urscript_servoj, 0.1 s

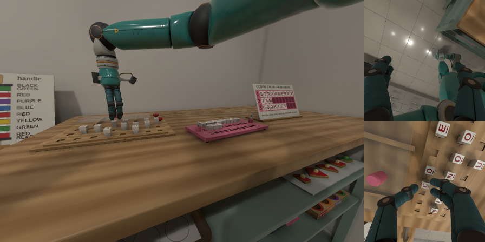R joints 111 56 -79 72 -83 88 51, 618 -201 56, 1 0 -100, -99 17 -1, 23, tips 0 -21 145, 12 20 146, -12 20 146. L joints 44 107 27 124 -48 115 -32, 288 332 258, 0 0 -100, 0 -100 0, 126, tips 0 75 145, 12 -74 147, -12 -74 147. Torso joints 399. Base. Head -46 14. Camera 163 -67 135, 68 -70 -24, -72 -70 0
servoj([1.9385, 0.9737, -1.3707, 1.2643, -1.4533, 1.5350, 0.8874]) # right
rq_move(208) # right
set_thumb([0.000, -0.021, 0.145]) # right
set_index([0.012, 0.020, 0.146]) # right
set_middle([-0.012, 0.020, 0.146]) # right
servoj([0.7612, 1.8664, 0.4761, 2.1688, -0.8449, 1.9998, -0.5647]) # left
rq_move(0) # left
set_thumb([0.000, 0.075, 0.145]) # left
set_index([0.012, -0.074, 0.147]) # left
set_middle([-0.012, -0.074, 0.147]) # left
set_torso([0.399])
set_base([0.000, 0.000, 0.0000])
set_head([-0.7999, 0.2451])

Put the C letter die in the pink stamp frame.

servoj([1.9234, 0.9706, -1.3740, 1.2712, -1.4616, 1.5190, 0.8840]) # right
